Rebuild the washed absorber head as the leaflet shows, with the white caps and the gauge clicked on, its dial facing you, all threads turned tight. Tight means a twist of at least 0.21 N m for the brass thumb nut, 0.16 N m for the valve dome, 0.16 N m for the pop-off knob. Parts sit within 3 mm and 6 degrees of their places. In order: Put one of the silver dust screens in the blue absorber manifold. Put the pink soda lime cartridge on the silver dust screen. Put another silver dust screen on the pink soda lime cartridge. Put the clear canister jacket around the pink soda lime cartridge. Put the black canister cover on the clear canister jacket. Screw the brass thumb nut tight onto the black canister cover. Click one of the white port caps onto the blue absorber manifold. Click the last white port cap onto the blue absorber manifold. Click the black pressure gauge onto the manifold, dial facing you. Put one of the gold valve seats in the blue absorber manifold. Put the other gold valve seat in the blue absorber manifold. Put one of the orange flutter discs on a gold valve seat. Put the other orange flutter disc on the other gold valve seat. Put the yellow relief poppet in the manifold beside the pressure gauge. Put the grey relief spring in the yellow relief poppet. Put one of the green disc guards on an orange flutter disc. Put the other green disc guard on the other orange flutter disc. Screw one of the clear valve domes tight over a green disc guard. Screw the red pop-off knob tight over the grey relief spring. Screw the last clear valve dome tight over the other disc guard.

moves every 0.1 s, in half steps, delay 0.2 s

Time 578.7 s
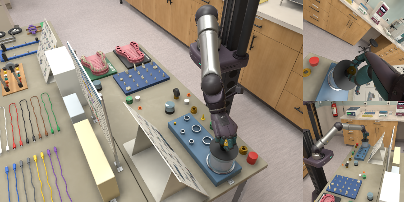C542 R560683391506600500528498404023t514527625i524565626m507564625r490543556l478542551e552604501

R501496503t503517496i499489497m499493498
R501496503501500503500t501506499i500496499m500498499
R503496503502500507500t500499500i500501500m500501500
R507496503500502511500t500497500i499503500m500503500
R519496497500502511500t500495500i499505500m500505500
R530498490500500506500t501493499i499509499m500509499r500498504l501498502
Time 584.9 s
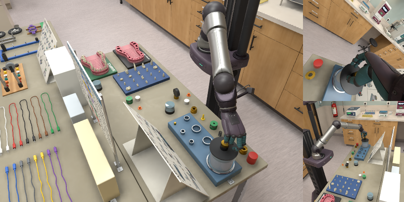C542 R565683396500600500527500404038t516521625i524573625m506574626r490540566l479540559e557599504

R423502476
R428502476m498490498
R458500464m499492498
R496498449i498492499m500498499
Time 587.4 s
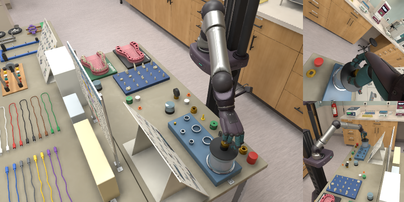C542 R565684396500600500527500404038t515521624i523573626m507575625r490540566l479540559e556599505

R419500477m498493499
R440502472i500498499m498490498
R477500454
R517500445i499493499m500500501
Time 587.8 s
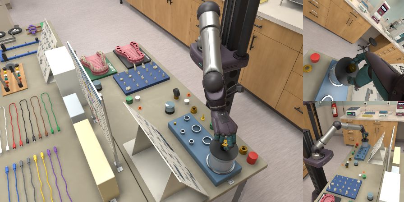C542 R554684393500600500528500404040t515521624i524578626m506573625r490540566l479540559e551603503

R542498448i500499500m500502501
R549498479
R551496518
R560498534t501500500
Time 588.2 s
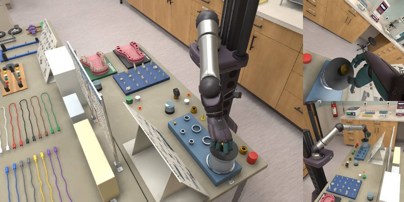C542 R557684385500600501527500404037t515521624i524572625m506573626r490540566l479540559e554610497

R571498526t506501501
R564498523t510504501
R534498539t510508500
R493500557
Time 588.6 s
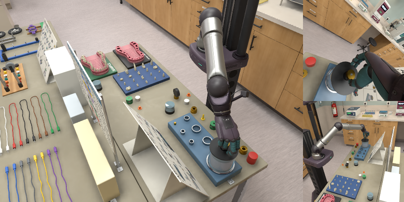C542 R567684389500600500528500404042t514517625i524573625m506573626r490540566l479540559e558605499

R465496562t499501500
R453496537t497499500
R441498503
R430500481
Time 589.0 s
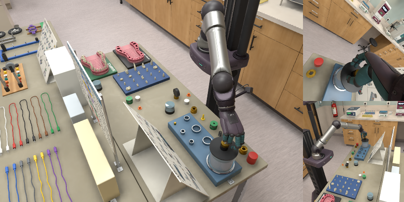C542 R566684396500600500527500404038t517521625i524573625m506575626r490540566l479540559e556599505

R419502477m499492498
R441500470m499489498
R474500456m500495499
R517500445i498493499m500501500
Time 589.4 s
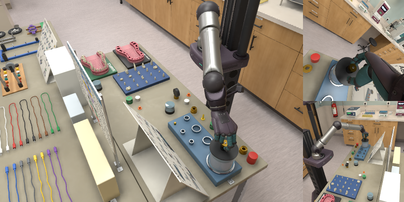C542 R556684394500600500528500404041t515520624i525580626m506574625r490540566l479540559e550603503

R542500448i499499500
R550498477
R553496519e534476507
R559496536e534460518
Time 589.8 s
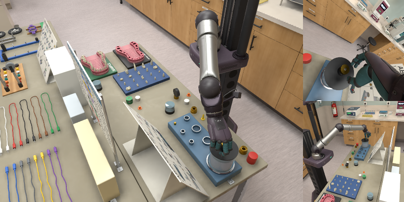C542 R557684385500600501527500404038t515520624i523572625m506573625r490540566l479540559e554610497

R571498526t506502500i501500500
R562498522t510505500
R532498538t509509500
R492500559t503505500
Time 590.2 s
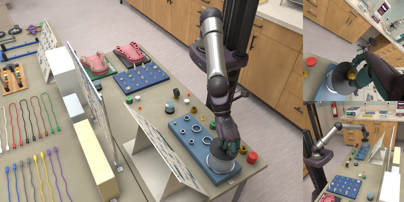C542 R567684389500600500528500404041t514517624i524573625m506573625r490540566l479540559e559605499

R467496562t499500500
R453496537
R442498501
R428500480t499499500
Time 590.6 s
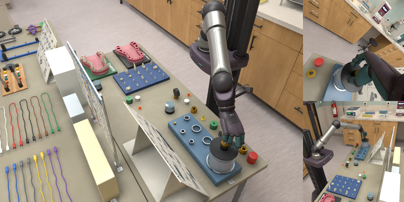C542 R566684396500600500527500404038t516521624i524573625m507575625r490540566l479540559e556599505

R419502477m498492499
R440500472i499499500m498490498
R477500454i497493499
R517500445i498493499m501500500
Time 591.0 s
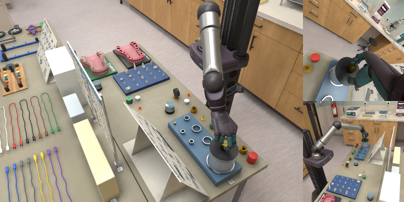C542 R554684393500600500528500404040t515520624i525578626m506573625r490540566l479540559e551603503

R542500448i500499500m501502501
R547498478
R551496518
R560496534
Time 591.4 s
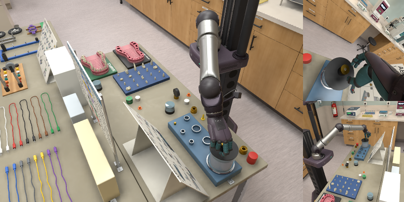C542 R557684385500600501527500404038t515520624i523572625m507573625r490540566l479540559e554610497

R571498526t506502500
R564498523t509505500
R532498538t509509500
R492500559t503505500
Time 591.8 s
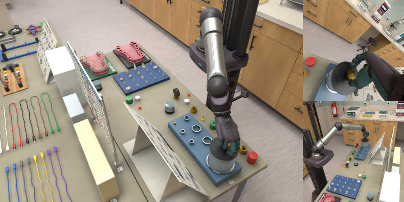C542 R567684389500600500528500404041t514517624i524573625m507573625r490540566l479540559e558605499

R467496562t499500500
R453496537
R442498501
R429500479m499496499
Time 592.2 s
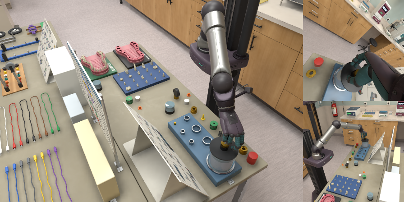C542 R566684396500600500527500404038t516521624i524573625m507575626r490540566l479540559e556599505

R419500477t499500500m498492498
R440500472m498490498
R476500456m499496499
R517500445i499494499m500501500
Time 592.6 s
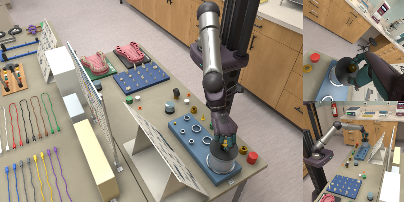C542 R556684394500600500528500404041t515520624i525579626m507574625r490540566l479540559e551603503

R542500448i500499499
R550498477i500501500
R553496519i500501500
R560496534
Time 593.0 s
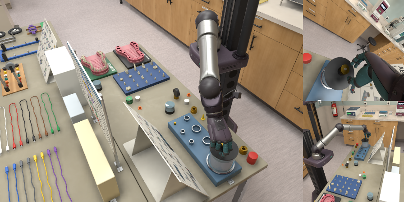C542 R557685385500600501527500404038t515520624i524573625m506573625r490540566l479540559e554610497

R571498526t506501500
R564498523t510504500
R532498538t511509500
R493498557t504505500
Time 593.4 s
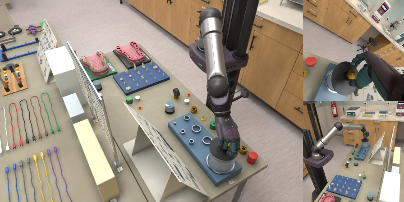C542 R567684389500600500528500404042t513517624i524573625m506573625r490540566l479540559e558605499

R465496562t499501500
R453496537t497499500
R441498503
R431500479
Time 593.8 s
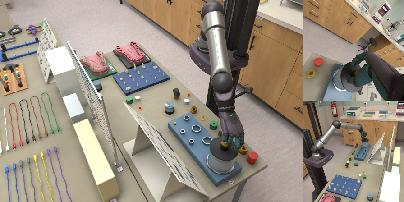C542 R565684396500600500527500404037t517521624i524573625m506574625r490540566l479540559e555599505

R417500476m498494499
R434500470m497490498
R473500455i498494500m499493499
R520500461i499494500m500499500
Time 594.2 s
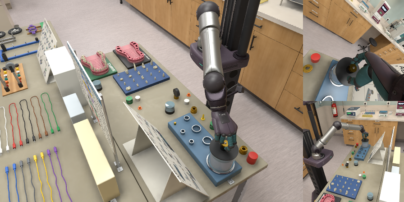C542 R557684394500600500528500404042t515521624i525580626m507575625r490540566l479540559e550603503

R550500492i500499500m500502501e536500486
R551498522
R534496528
R514496518
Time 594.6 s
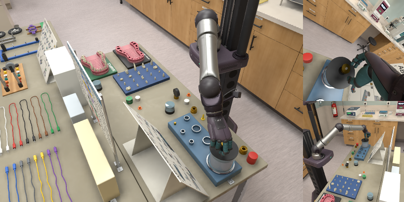C542 R559685390500600500527500404037t515521624i524573625m506573625r490540566l479540559e554605500

hold
hold
hold
hold
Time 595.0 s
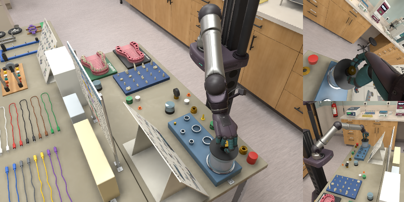C542 R561685392500600500527500404038t515520624i524573625m506573625r490540566l479540560e555603501

hold
R501500503t500504500i500495500m500495500
hold
Rt500504500i500495500m500495500
Rt500504500i500495500m500495500
Rt500504500i500495500m500495500
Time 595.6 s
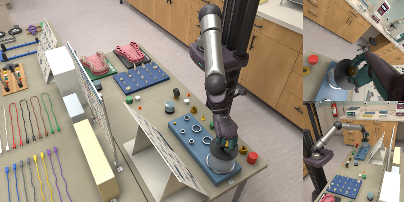C542 R561685392500600500527500404029t515524624i524568625m506568625r490540566l479540560e555603501

R501500503500508500500t500499500i499500500m500499500
R501502503500540500500t501512497i499495498m500494497r500500499l500500499
R503502503502580501500t502525491i498488496m500488494r500500497l500500497
R500500504502610501500t504534486i498484494m499484492
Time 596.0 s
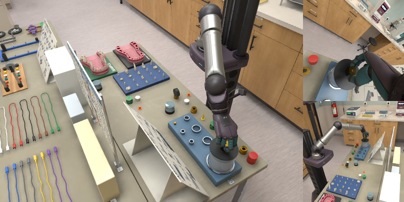C542 R561685391500600500522500402025t515526624i523566625m506566625r490540566l479540559e557603501

R499498504500624500500t506532487i498485495m499483493r500500497l501500497
R497496503499630502500t510531488m499481492r500500497
R495494502499626504500t514530489i497488496r500500497l501501498
R494494504498594506500t518529489m499480492r500500497l500500498
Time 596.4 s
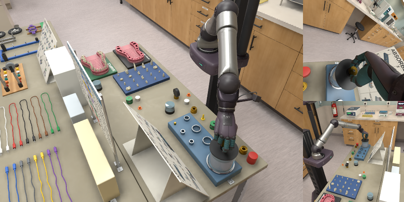C542 R562685391502600501462502408019t505530622i525562624m506568625r490540562l479540556e582602500

hold
Rt514531487i496486495m499482492r500501497l500500498
hold
R499496504
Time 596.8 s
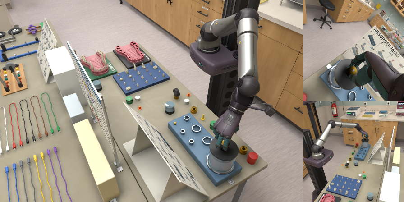C542 R561685391500600500429500430021t512529623i525564625m505566625r490540559l479540553e595609498

R499496504500502500500i497484494r499501499l500501499
hold
hold
R499496502500530500500i496484494r500501499l500501499
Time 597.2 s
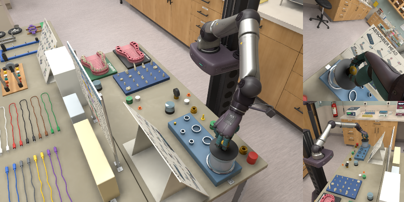C542 R561685392500600500428500431021t513529623i525564625m505566625r490542557l478541552e595609498

R499496502500554500500
R499496502500554500500
hold
R498496506500516500500t514531487r500501500
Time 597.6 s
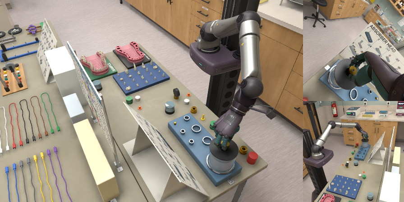C542 R561685391500600500418500443021t512529623i525564625m505565625r490542556l478542551e597615495

hold
hold
Rt515531487i495484494
R499496504500518500500
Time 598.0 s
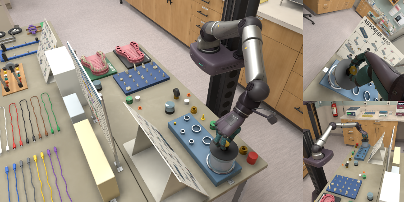C542 R561685391500600500413500451021t512529623i526564625m505565625r490543556l478542551e598616494

R499496504500546500500
R499496504500556500500
R498496506502544501500
hold
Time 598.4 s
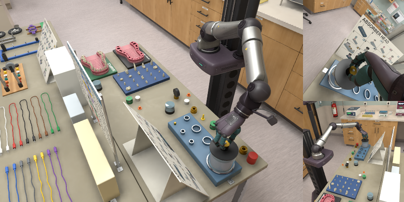C542 R561685391501600500406500466021t514529624i524564625m504565625r490543556l478542551e597621492

hold
hold
hold
Rt510524491i497487496m501487495
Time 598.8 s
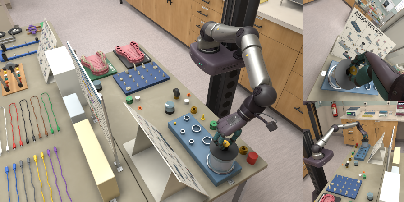C542 R561685391500600500403500475021t514529624i524564625m504566625r490543556l478542551e595625490

R500494506t504508498i499496499m500495499
Rt500499500i500501500m500501500
R498494506500498500500t500497500i499503500m499503500
R498494506500466500500t501495500i499505500m500504499
R500496504498430499500t501493500i499508500m501506500r500498503l501498502
R502498505500402500500t501494500i500505500r500499503l500499503
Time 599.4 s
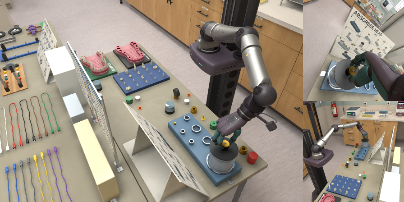C542 R560684391500600500404500472029t514524624i524568625m504569625r490543556l478542551e596623490

R502500505500390500500t501497500m501502500r500498506l500498506
R503500503500386500500t500500501r500499505
R501500503498384499500m501500500r500500504l500500502
R501498503498384499500t500501500r500500502l501500502
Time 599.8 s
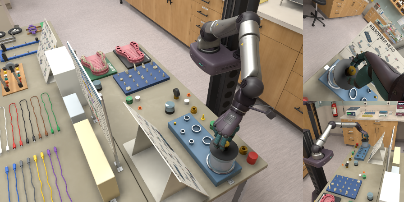C542 R561685392500600502440502420039t515519624i524573625m506573625r490541563l478539557e592608498

R501496503496384499500i499500500r500500502
R502494501496384499500l501499502
R502492501496390499500r500500502
R500490500496420499500l500500501
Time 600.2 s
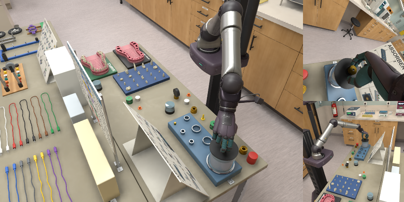C542 R561685392500600502492502400038t515520624i524573625m506573625r490541565l479539559e569600501

R500492500496454499500
hold
hold
hold
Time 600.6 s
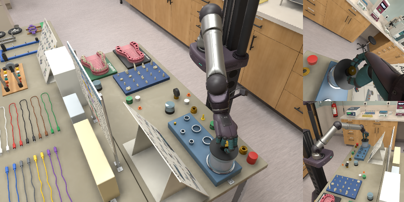C542 R561684392499600500527501404038t515520624i523573625m506573625r490541566l479539560e555603501

hold
Rt500504500i500496500m500495500
R501500503
Rt500504500i500496500m500495500
Rt500504500i500496500m500495500
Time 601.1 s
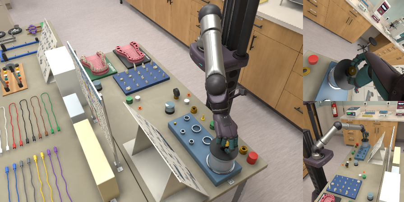C542 R561685391500600500527500404032t515523624i523570625m506569625r490541566l479539560e555603501

Ri500496500m500495500
R500498504500506500500t500499500i500496500m500499500
R500500504500538500500t500505499i500498500m500497499
R500502504500576500500t502519495i499493498m499490496r500500497l500500498e614476500
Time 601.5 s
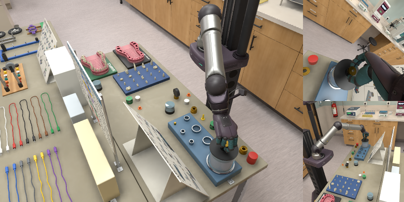C542 R561685391500600500527500404026t515525624i523567625m506566626r490541566l479539560e555603501

R502500505500606500500t503530489i498486495m499484493l501500497
R503496503499614502500t505532487i498484494m499483492r500500497
R499494502497586501500t509532488i498484495m499481492r500500497l501501497
Rt514531488m499480491r500500497
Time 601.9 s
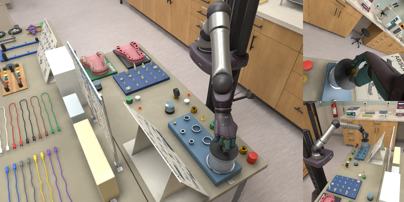C542 R561685392501600501480501402021t507529623i524564624m506566625r490541563l479539557e575600501

R496494505499522502500t519531488i497487496r500500497l500500498
Rt520532487m499479491r500500497l500500498
Rt521533487l500500498
Rt520533487r500501497l500501498
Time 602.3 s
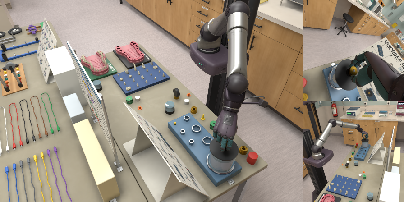C542 R562685391501600500461500408021t504529623i525562625m506567626r490541560l479540554e584602500

hold
R494496504500518500500
R494496504500546500500t513532487i497487495m499478490r499501499l500501499
R494496504499558502500
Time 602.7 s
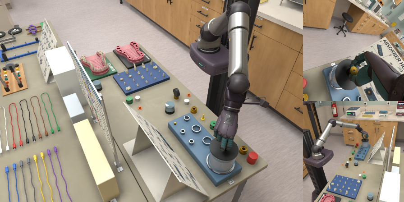C542 R562685391501600500459500409021t512529623i524562625m506567626r490541557l479541552e585602500

R494496504499546502500
Ri497488495m498477489r500501499
hold
hold
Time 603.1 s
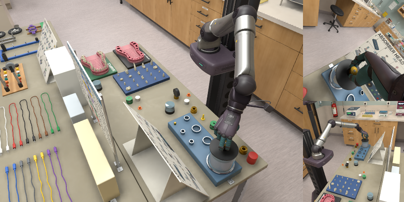C542 R562685391500600499440500420021t511529623i524561624m507568626r490542556l478541551e593606499

Rt515532486
Rt511525491i498491497m502483493
R491494505t504508498i499497499m501494498
R491494505502504501500t500499500i500501500m500501500
Rt500497500i499503500m499503500
